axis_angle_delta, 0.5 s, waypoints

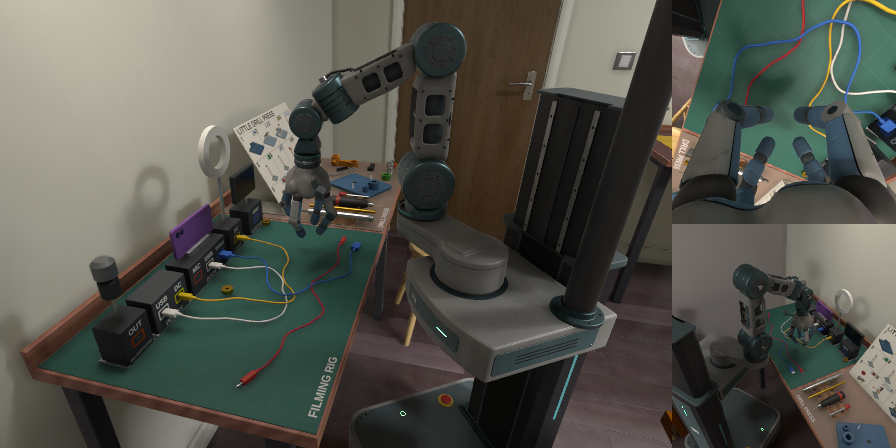R 331 -274 903, 1 -7 -100, 72 -70 6, 44, tips 0 -32 158, 31 0 158, 0 31 157, -31 0 158. Base. Camera 551 588 1361, -29 -84 -46, -95 32 0

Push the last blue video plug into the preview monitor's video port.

position: -9.1 -0.3 -1.7; rotation: 0.12 -0.03 -0.99 34.6; gripper: 4.4; thumb: 0.0 0.0 0.0; index: 0.0 0.0 0.0; middle: 0.0 0.0 0.0; ring: 0.0 0.0 0.0
